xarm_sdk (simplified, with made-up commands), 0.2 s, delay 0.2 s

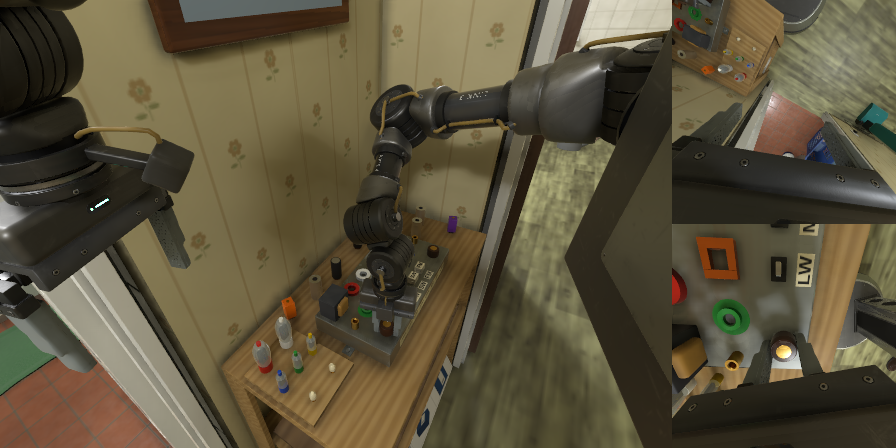R 360 -253 64, 1 0 -100, -100 3 -1, 33. L 557 63 454, 0 0 -100, 0 100 0, 110. Base. Camera 308 203 671, 26 -78 -58, -96 -28 -6
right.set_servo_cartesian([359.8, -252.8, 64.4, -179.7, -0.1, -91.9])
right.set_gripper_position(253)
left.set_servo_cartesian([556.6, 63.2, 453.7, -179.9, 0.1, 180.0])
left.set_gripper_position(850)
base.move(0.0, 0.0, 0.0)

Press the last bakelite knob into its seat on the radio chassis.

right.set_servo_cartesian([359.6, -253.8, 66.3, -180.0, -0.1, -91.9])
right.set_gripper_position(3)
left.set_servo_cartesian([558.5, 62.1, 453.2, -180.0, 0.0, 180.0])
base.move(0.1, 0.0, 0.0)
